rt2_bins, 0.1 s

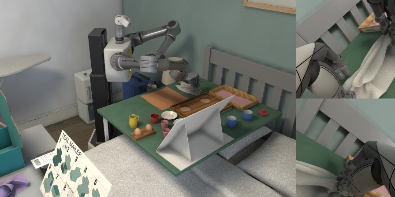R 628 -176 68, 34 21 -92, 78 48 40, 0, tips 17 41 136, 25 53 135, 6 52 136, -11 51 132. L 516 -50 63, 23 6 -97, -93 -27 -24, 33, tips 15 -26 134, 24 -75 135, 7 -75 135, -11 -76 131. Base. Camera 449 -2114 978, -8 88 -47, 100 8 -1

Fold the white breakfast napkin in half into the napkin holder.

0 128 128 128 128 128 128 255 128 128 128 128 128 128 128 128 128 128 128 128 128 129 128 127 133 126 166 128 129 128 128 127 128 128 127 128 128 128 128 128 128 128
